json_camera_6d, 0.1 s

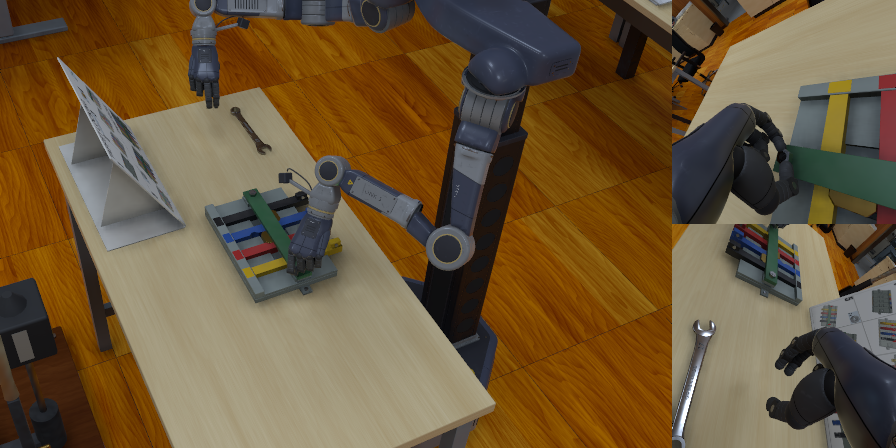R -321 -327 2246, -5 72 69, 10 69 -72, 35, tips 14 22 124, 24 71 125, 7 71 126, -10 40 66, -22 39 59. L -77 100 1932, -5 72 69, 41 -61 68, 5, tips 17 -32 107, 19 -60 108, 6 -45 63, -10 -43 55, -22 -42 51. Base. Camera 2307, 5 -72 -69
{"right": {"position": [-0.321, -0.327, 2.246], "rotation": [0.993, -0.034, 0.111, 0.104, 0.691, -0.715], "gripper": 0.035, "thumb": [0.014, 0.022, 0.124], "index": [0.024, 0.071, 0.125], "middle": [0.007, 0.071, 0.126], "ring": [-0.010, 0.040, 0.066], "little": [-0.022, 0.039, 0.059]}, "left": {"position": [-0.077, 0.100, 1.932], "rotation": [-0.912, -0.317, 0.260, 0.406, -0.615, 0.676], "gripper": 0.005, "thumb": [0.017, -0.032, 0.107], "index": [0.019, -0.060, 0.108], "middle": [0.006, -0.045, 0.063], "ring": [-0.010, -0.043, 0.055], "little": [-0.022, -0.042, 0.051]}, "base": [0.000, 0.000, 0.000]}

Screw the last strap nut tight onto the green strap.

{"right": {"position": [-0.321, -0.327, 2.246], "rotation": [0.993, -0.034, 0.111, 0.104, 0.691, -0.715], "gripper": 0.035, "thumb": [0.015, 0.021, 0.124], "index": [0.024, 0.070, 0.125], "middle": [0.007, 0.071, 0.126], "ring": [-0.010, 0.040, 0.066], "little": [-0.021, 0.040, 0.059]}, "left": {"position": [-0.078, 0.101, 1.932], "rotation": [-0.847, -0.399, 0.352, 0.529, -0.565, 0.633], "gripper": 0.000, "thumb": [0.017, -0.036, 0.104], "index": [0.020, -0.052, 0.104], "middle": [0.006, -0.045, 0.063], "ring": [-0.010, -0.044, 0.055], "little": [-0.021, -0.042, 0.051]}, "base": [0.000, 0.000, 0.000]}
